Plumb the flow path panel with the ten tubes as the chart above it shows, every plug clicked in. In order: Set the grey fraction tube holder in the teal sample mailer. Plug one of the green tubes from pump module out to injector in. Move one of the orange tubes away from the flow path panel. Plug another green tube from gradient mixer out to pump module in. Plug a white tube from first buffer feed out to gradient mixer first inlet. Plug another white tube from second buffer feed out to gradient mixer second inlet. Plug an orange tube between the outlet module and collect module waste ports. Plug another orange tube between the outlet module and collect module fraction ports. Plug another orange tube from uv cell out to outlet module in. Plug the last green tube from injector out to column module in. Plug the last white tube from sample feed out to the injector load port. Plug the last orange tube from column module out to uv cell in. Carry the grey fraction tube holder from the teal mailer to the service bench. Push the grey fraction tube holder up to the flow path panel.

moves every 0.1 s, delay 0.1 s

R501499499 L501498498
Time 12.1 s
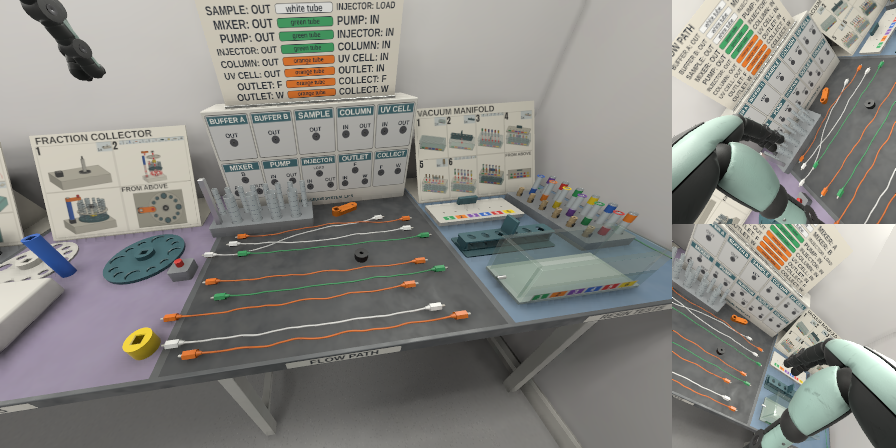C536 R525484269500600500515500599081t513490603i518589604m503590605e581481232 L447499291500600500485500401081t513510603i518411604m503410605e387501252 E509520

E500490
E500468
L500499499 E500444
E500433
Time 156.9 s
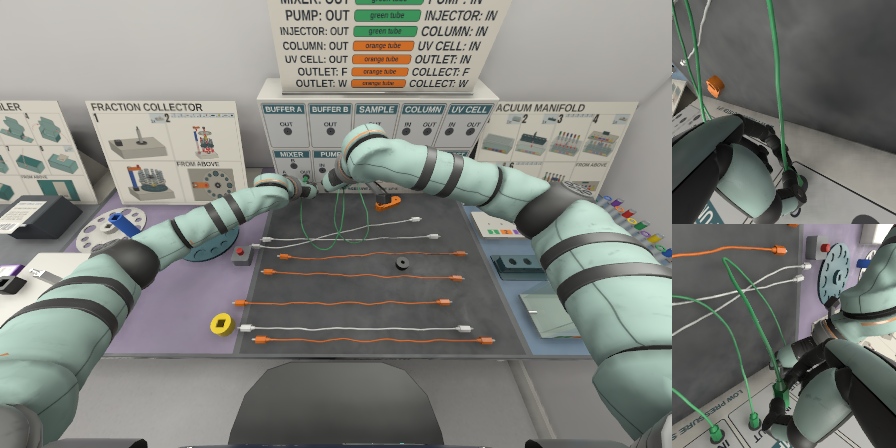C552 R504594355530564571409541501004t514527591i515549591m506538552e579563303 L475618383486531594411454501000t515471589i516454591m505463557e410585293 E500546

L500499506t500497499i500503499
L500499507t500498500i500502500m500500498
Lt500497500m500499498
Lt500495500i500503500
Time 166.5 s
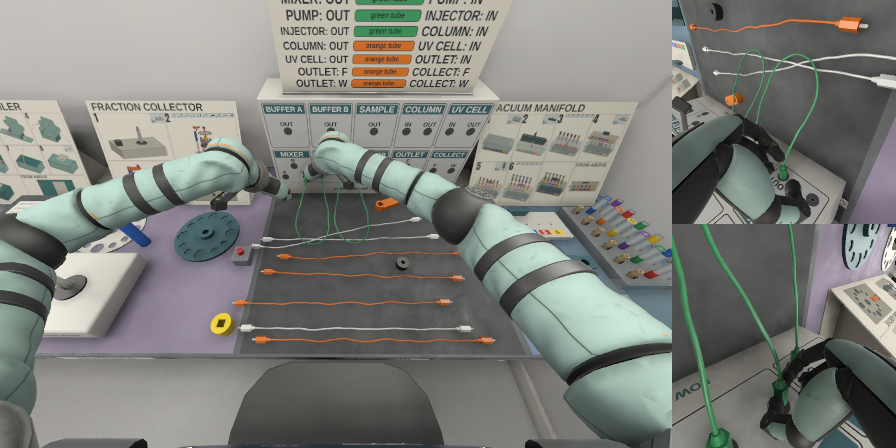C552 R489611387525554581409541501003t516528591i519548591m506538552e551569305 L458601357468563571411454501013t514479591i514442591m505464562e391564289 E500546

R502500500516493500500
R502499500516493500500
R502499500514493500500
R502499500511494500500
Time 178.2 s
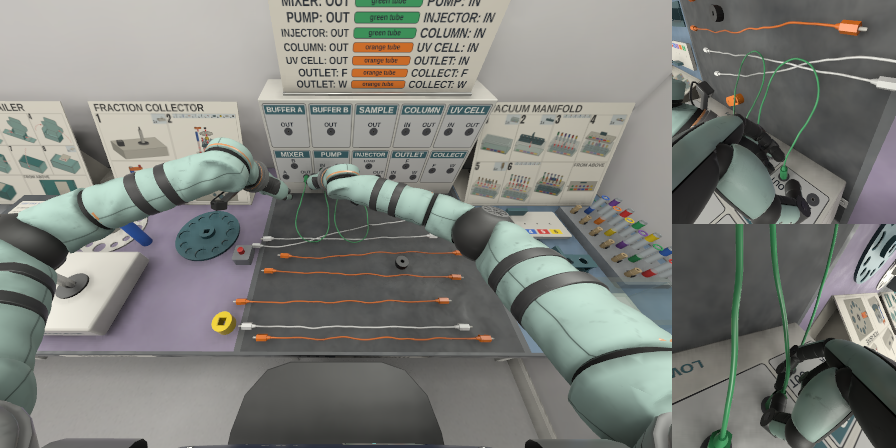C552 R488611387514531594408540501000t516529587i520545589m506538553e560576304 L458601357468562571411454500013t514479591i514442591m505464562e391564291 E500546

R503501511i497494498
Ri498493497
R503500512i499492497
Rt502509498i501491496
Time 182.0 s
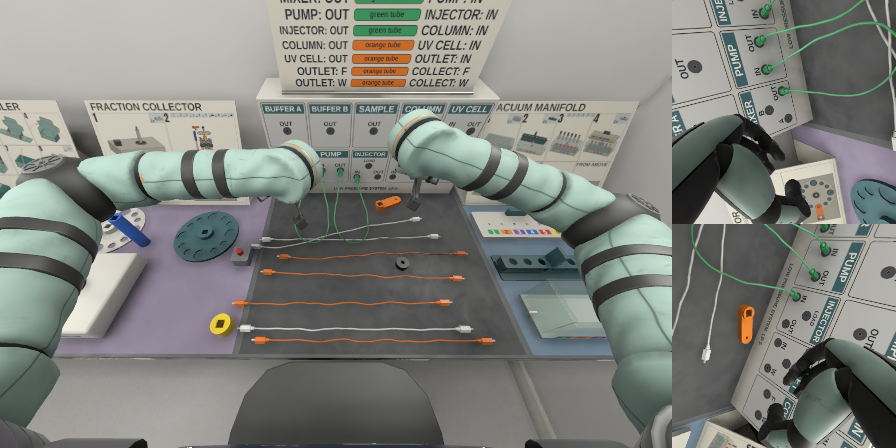C552 R552584344576563517456531584013t514522590i514558591m506537562e598563294 L460589341426566512468480407013t514479591i514442591m505464562e413548304 E500546

R534506488508516503500 L501498493502487498500e511472503
R535505488508516503500 L501498493502487497500e513480503
R536505487506516504500 L500499493502488497500e511485502
R535504488505516504500 L500499494502489498500
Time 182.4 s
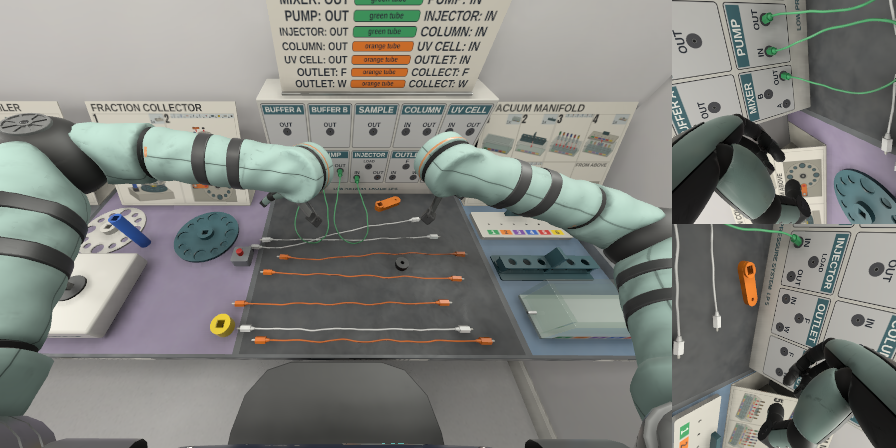C552 R568587339576565506477519595013t514522590i514558591m506537562e609562285 L460589338427568500486485402013t514479591i514442591m505464562e418537305 E500546

R531502489504515504500 L500498495501491498500
R527501490502513504500 L500499496501493498500
R518499493501509503500 L500499496501495499500
R510499495500505501500 L500499497500496499500
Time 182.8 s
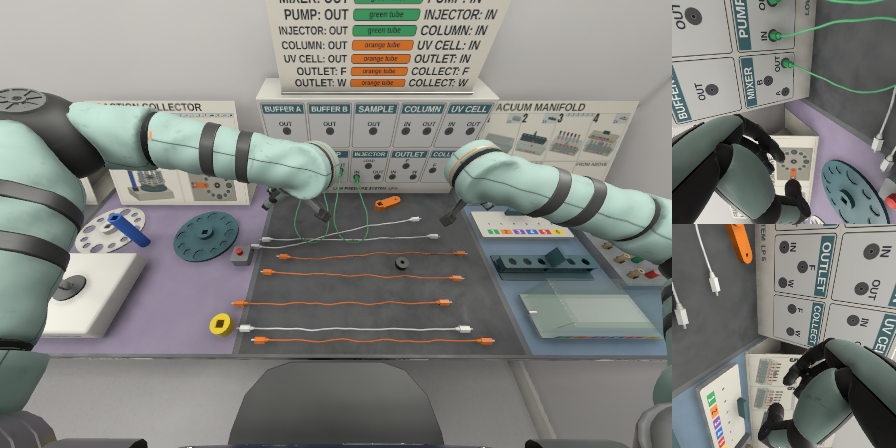C552 R581589334571570493497513599013t514522590i514558591m506537562e616558278 L461589336429570491499487401013t514479591i514442591m505464562e421533305 E500546

R505498497
R500498499500501500500
hold
hold
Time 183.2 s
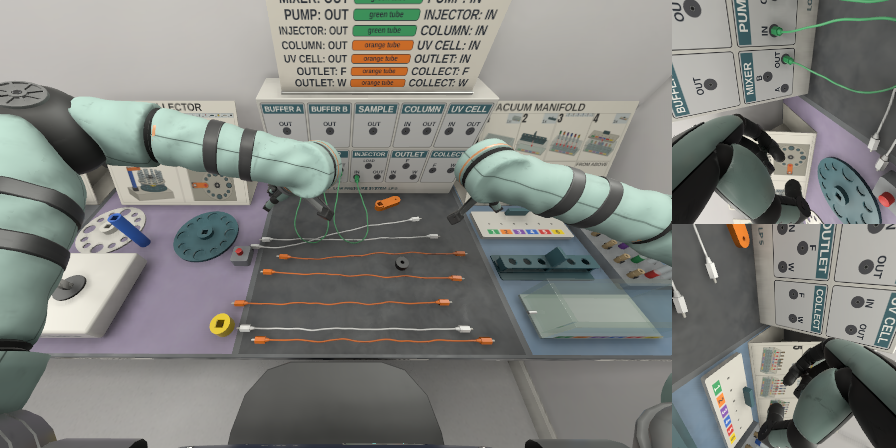C552 R583589334571570491500513599013t514522590i514558591m506537562e616558278 L461590335430571490501486401013t514479591i514442591m505464562e421532305 E500546

hold
hold
L498498498
R497499499
L498499499
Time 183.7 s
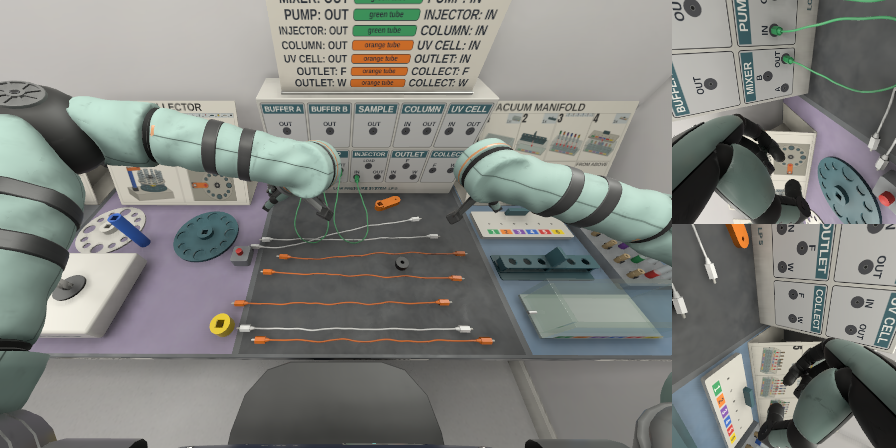C552 R582589334571570491499513599013t514522590i514558591m506537562e616558278 L461589335430571490501486401013t514479591i514442591m505464562e421532305 E500546

hold
hold
hold
B501503500
B502514500
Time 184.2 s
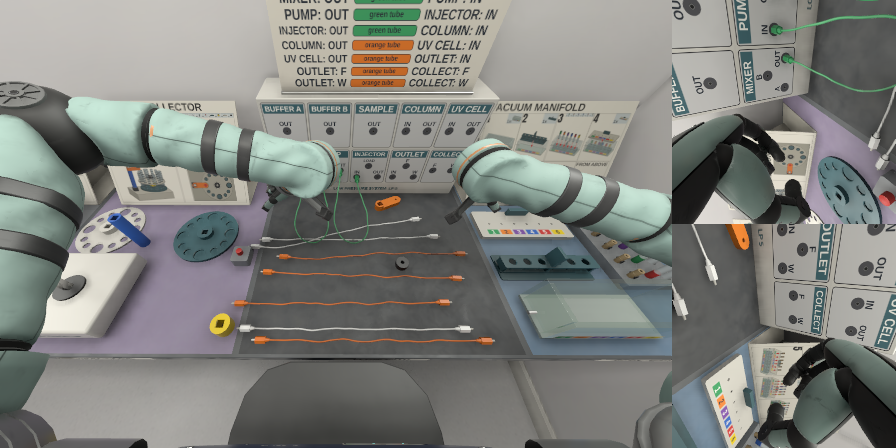C552 R582589334570570491499513599013t514522590i514558591m506537562e615558278 L460589335430571490501487401013t514479591i514442591m505464562e420532305 E500546

B504527500
B504533500
B504527501
B502513501
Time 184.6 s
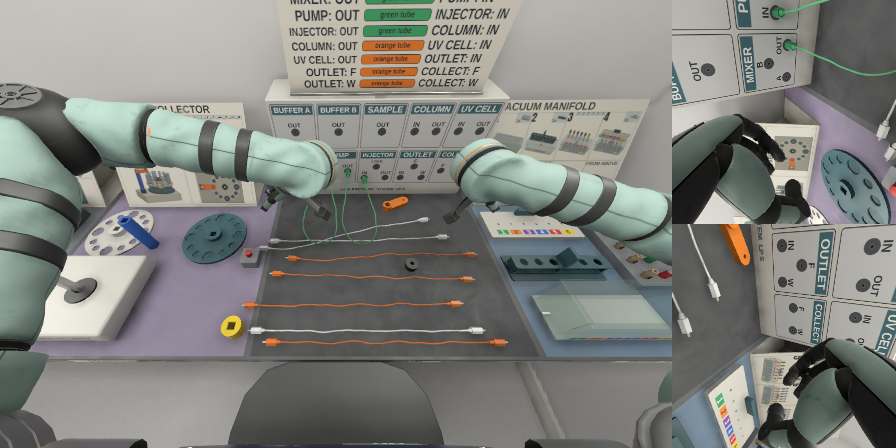C552 R581589334571570491499514599013t514522590i514558591m506537562e614558279 L460590335430571490501486401013t514479591i514442591m505464562e419533305 E500546

hold
L514495497501500502500
hold
L498499499
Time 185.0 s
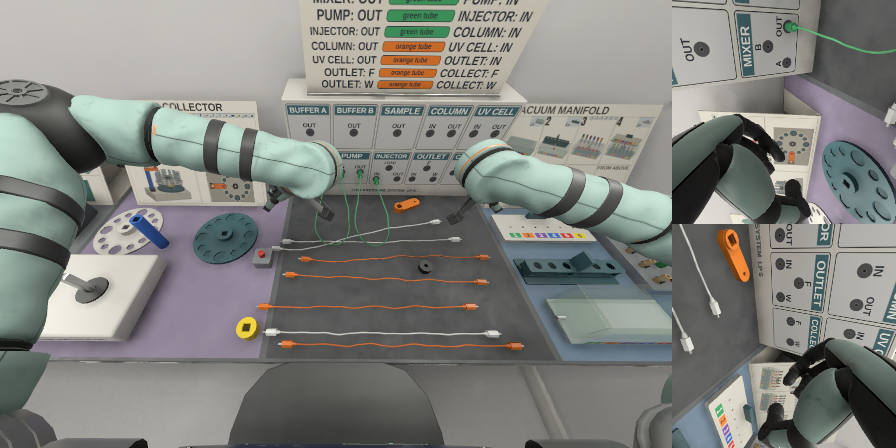C552 R583590333570571491500513599013t514522590i514558591m506537562e615558278 L461589335429570490501487401013t514479591i514442591m505464562e420532305 E500546

hold
hold
hold
hold
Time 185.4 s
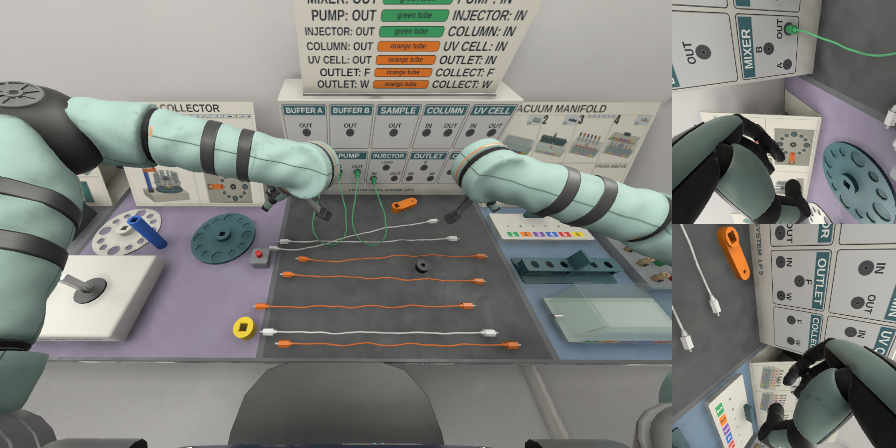C552 R583589334571570491500513599013t514522590i514558591m506537562e617558278 L461590335430571490501487401013t514479591i514442591m505464562e422532305 E500546

hold
R501505499 L501504498
R499512499 L499513497
R498524499 L498525496
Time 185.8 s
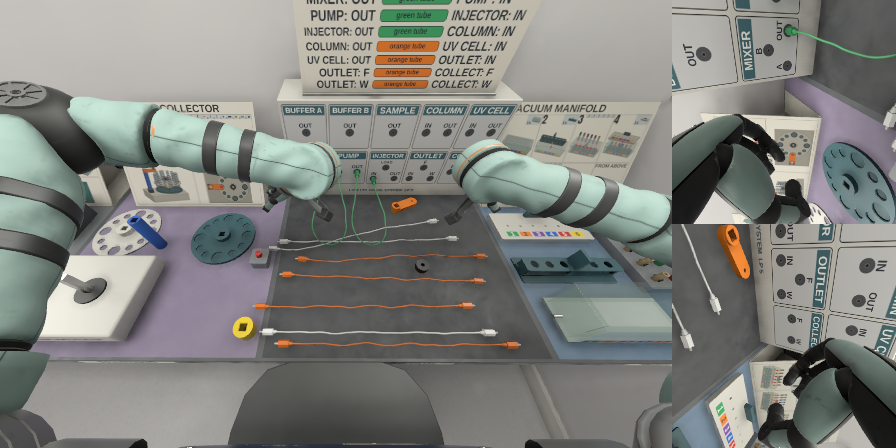C552 R582592334570570491499513599013t514522590i514558591m506537562e616560278 L461592335430570490501487401013t514479591i514442591m505464562e421534306 E500546

R499536500 L498536495
R500545501 L500544496e504538504
R501548503 L501548499e503545502
R500544508501499500500 L500545505500501500500e503544500
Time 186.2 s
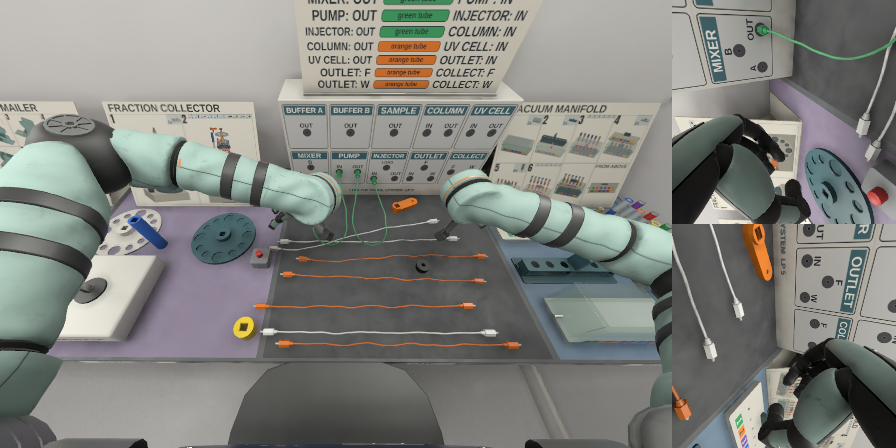C552 R583612335571570490500514599013t514522590i514558591m506537562e614571276 L461612334430570490502487401013t514479591i514442591m505464562e423549307 E500546

R499538512 L499538510e503539498
R499526511 L499526510e502528497
R499513508 L499514507501500500500e502517497
R499505503 L499505502
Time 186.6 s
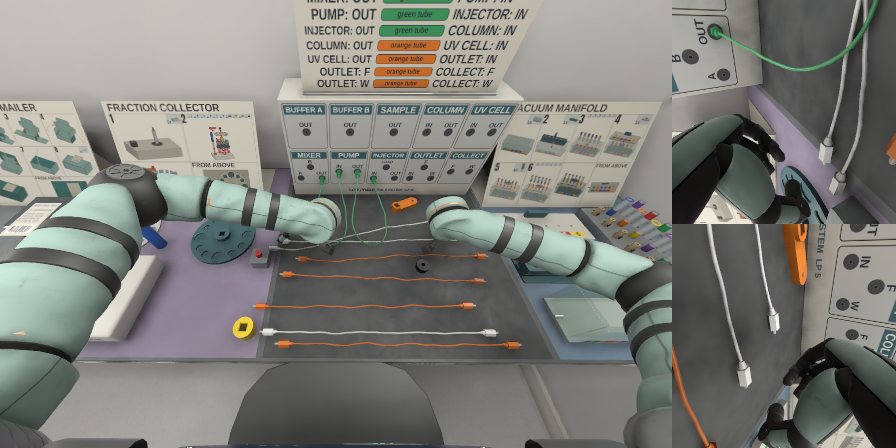C552 R583624339571570491499513599013t514522590i514558591m506537562e611577276 L461624338429570490501487401013t514479591i514442591m505464562e424561306 E500546

R499500499 L499500499
hold
hold
hold
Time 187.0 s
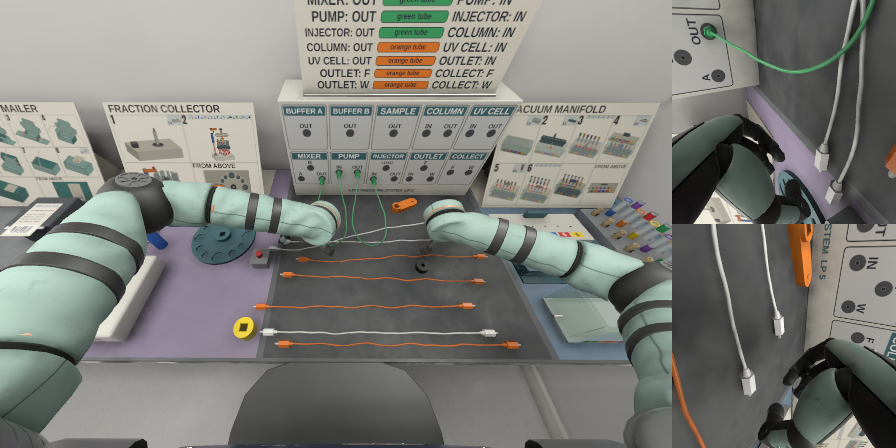C552 R583625340571570492499513599013t514522590i514558591m506537562e611577276 L461625339429570490501487401013t514479591i514442591m505464562e424561306 E500546

hold
hold
R499498500
hold
R499498499
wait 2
R499502499 L500503499
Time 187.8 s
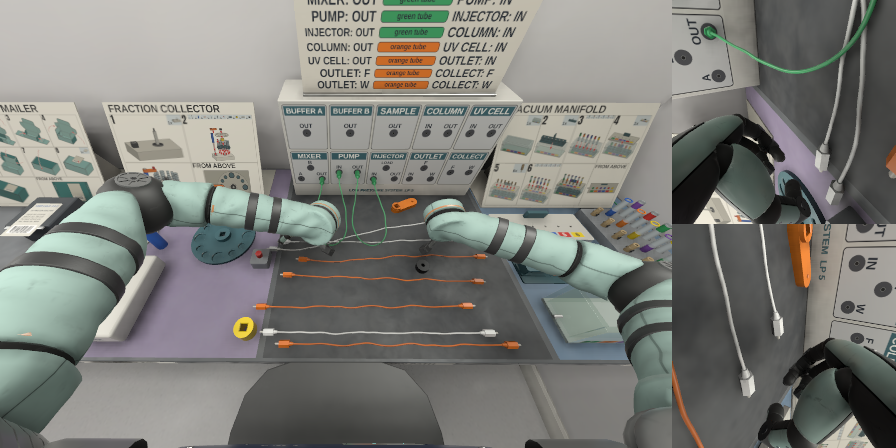C552 R583625340571570492499513599013t514522590i514558591m506537562e611577277 L461625339429570490501487401013t514479591i514442591m505464562e424561306 E500546

R500507498500501500500 L500508498500499500500
R500512498 L499513497500498500500
R500516498500502500500 L499516497500498499500
R499514499 L499515498
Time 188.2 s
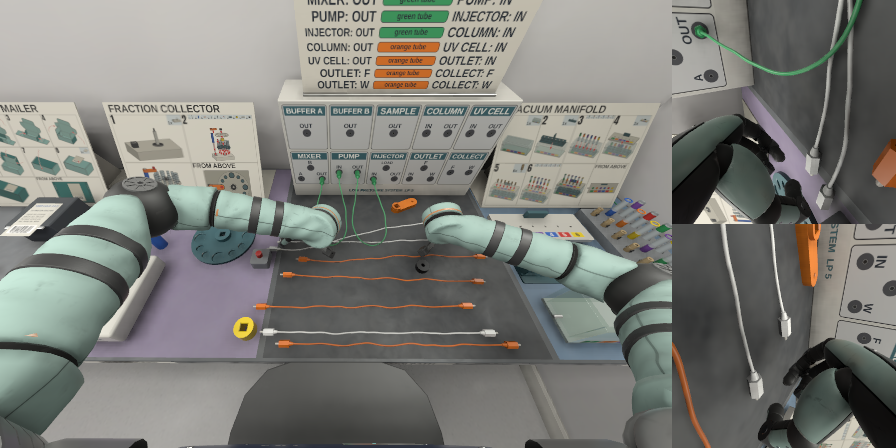C552 R583631340570570490501513599013t514522590i514558591m506537562e610580276 L461631338430570488503487401013t514479591i514442591m505464562e426565305 E500546

R499510499 L499511499500499500500
R499506499 L499507498
R499504499 L499504498
L500502499
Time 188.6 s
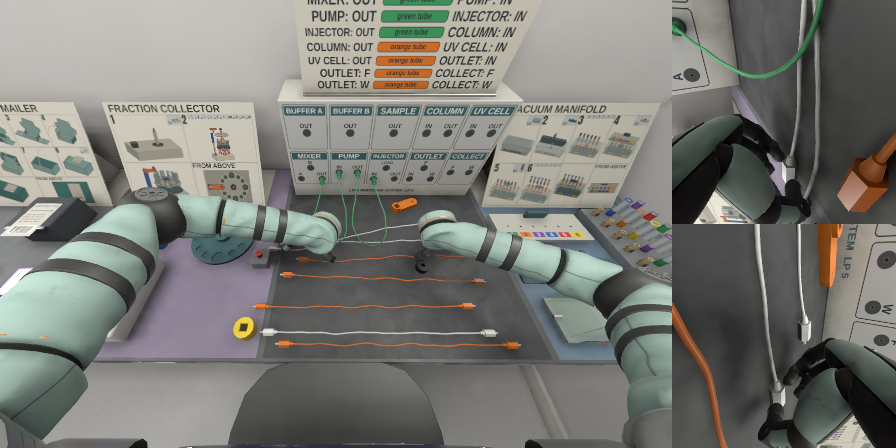C552 R583635340570570490501513599013t514522590i514558591m506537562e609582276 L461635338430570488504487401013t514479591i514442591m505464562e426568305 E500546

R500499498
R500499499
hold
Rt501502501i500498501 Lt500498500i500502501
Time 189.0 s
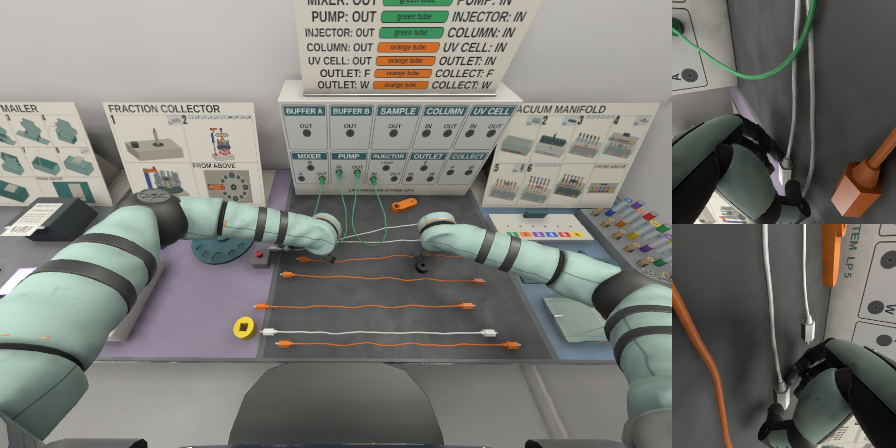C552 R583635340570570490501513599013t514522590i514557591m506537562e609582276 L461635338430570488504487401013t514479591i514443591m505464562e427568305 E500546

Rt501504501i500496501 Lt501496500i501504501
Rt501504500i501495500 Li501505500
Rt500503500i500495500 Lt501497500i501505500
Rt500502500i501495500 Lt500497500i500505500
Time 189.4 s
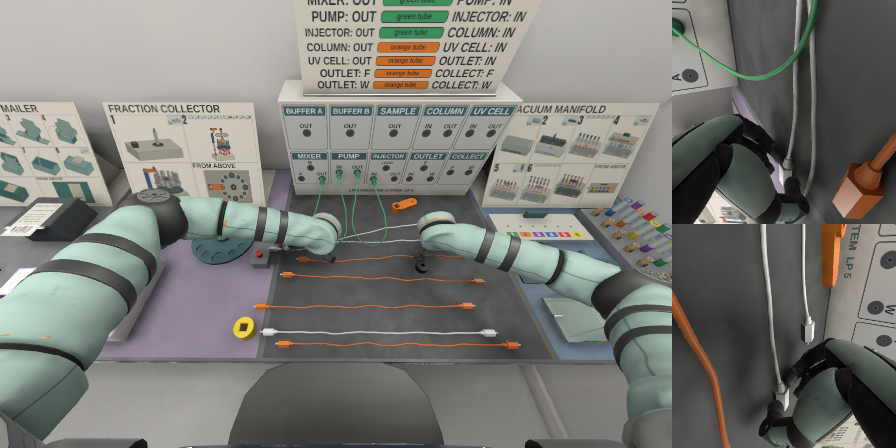C552 R583635340570570490501513599007t515525591i515553591m506537562e609582276 L461635338430570488504487401007t515475591i515447592m505464562e427568305 E500546

Rt500502500i501495500 Li501505500
Rt500502500i501495500 Lt500498500i501505500
Rt500500499i500499499 Lt500501499i500501499
Rt500503497i500497497m500500498 Lt500498498i500503498m500500498
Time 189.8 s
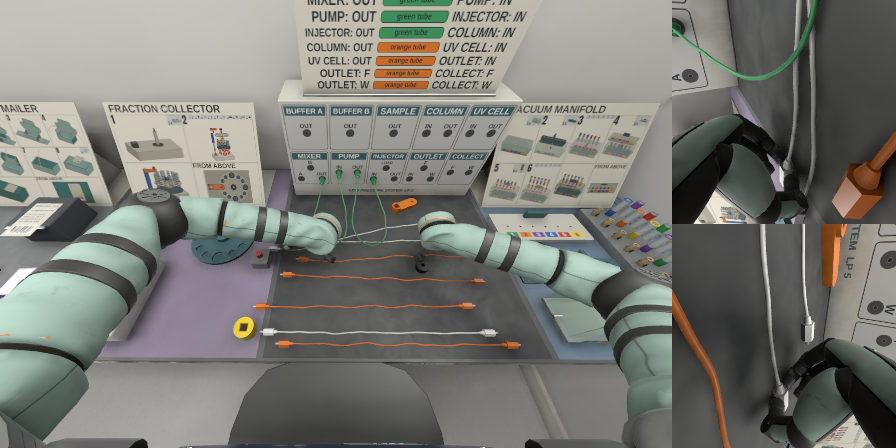C552 R583635340570570490501513599005t514526591i515550592m506537562e609582276 L461635338430570488504487401005t515474591i515450592m505464562e427568305 E500546

Rt501506496i501494496m500500497 Lt500494496i501506496m500500497
Rt501504498i501496498 Lt501493497
Rt500503500i500497500m500500497 L499499498t501493497i501507497m500500497
Rt500503499
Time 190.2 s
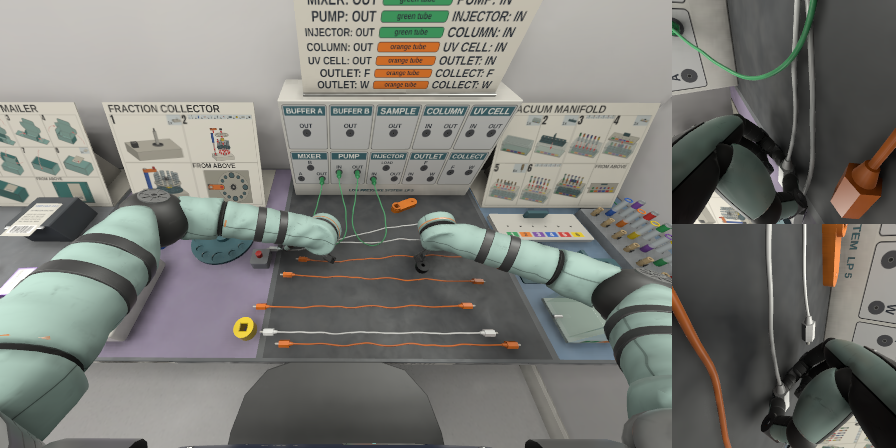C552 R583635340570570490501513599004t515526590i515549591m506537559e609582276 L461635338430570488504487401004t515474590i515451591m505464559e427568305 E500546

Rm500500497 Lt500494498i501506498m500500497
Rt501504499i501496499 Lt500495498i501505499
Lt500494498i501505498m500500497
R499497499 L499498499t500493497i501506497
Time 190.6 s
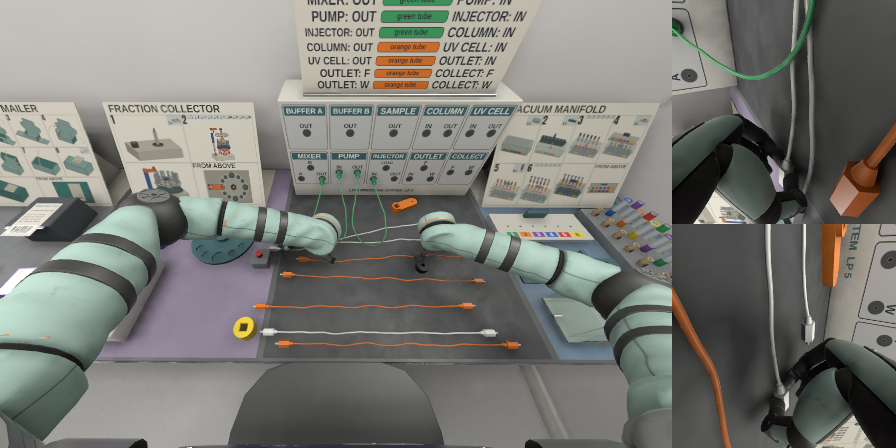C552 R583635340570570490501513599004t515526590i515549592m506537556e609582276 L461635338430570488504487401004t515474590i515451591m505463556e427568305 E500546

R498492499m500500499 L500493499m500500498
R498487499t500504498m500500498 L501487499t501494497m500499498
R498484499m500500499 L501484499t500496499i500503499
R498484499 L501484499t500497499i500502499
